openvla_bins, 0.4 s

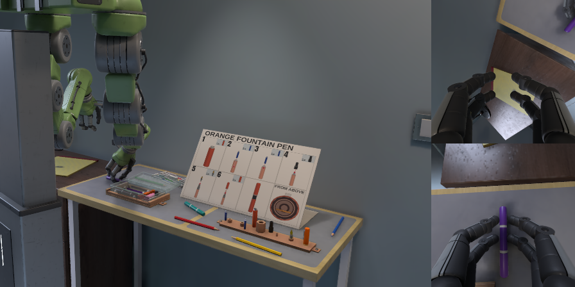R -419 135 1821, -47 73 49, 57 -17 80, 13, tips 18 -13 147, 18 15 147, -18 15 147, -18 -16 147. L -532 -83 1885, -2 67 74, -18 73 -66, 25, tips 18 21 147, 18 -20 147, -18 -21 147, -18 21 147. Base. Camera 598, 4 -97 -23

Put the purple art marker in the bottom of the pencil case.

128 128 128 128 128 128 0 128 133 128 128 123 128 128 128 128 128 127 128 128 128 128 128 128 128 51 128 128 128 128 128 128 128 128 128 128 128 128 128 128 128
